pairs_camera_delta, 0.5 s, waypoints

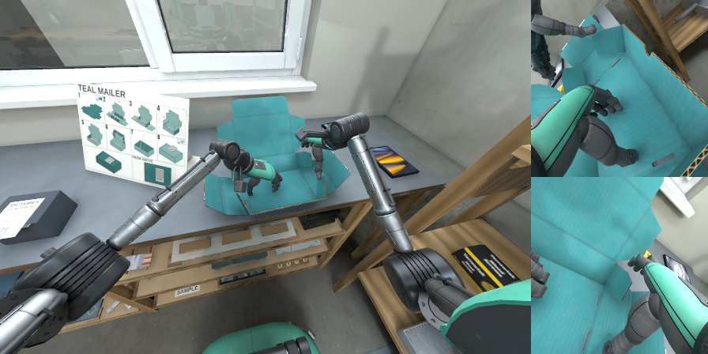R 154 -48 607, -4 70 71, -12 -71 69, 96, tips 15 -36 106, 21 130 107, 4 130 108, -12 130 105, -31 124 84. L -7 46 606, -5 62 78, -96 18 -21, 69, tips 16 -2 124, 20 -83 125, 4 -89 125, -12 -90 122, -28 -90 109. Base. Head -12 36. Camera 1261, 3 -70 -71

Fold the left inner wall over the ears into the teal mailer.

R: position x=+1 y=+16 z=+10 rotation rx=-1.9 ry=+0.0 rz=-0.1 thumb thumb_x=+0 thumb_y=+0 thumb_z=+0 index index_x=+0 index_y=+0 index_z=+0 middle middle_x=+0 middle_y=+0 middle_z=+0 ring ring_x=+0 ring_y=+0 ring_z=+0 little little_x=+0 little_y=+1 little_z=-1 | L: position x=-1 y=+9 z=+9 rotation rx=-0.4 ry=-0.3 rz=+0.5 grip=-1 thumb thumb_x=+0 thumb_y=-3 thumb_z=+0 index index_x=+0 index_y=-5 index_z=+1 middle middle_x=+0 middle_y=+0 middle_z=+0 ring ring_x=+0 ring_y=+0 ring_z=+0 little little_x=+0 little_y=-2 little_z=+0 | base forward=+0 left=+0 turn_left=+0.0
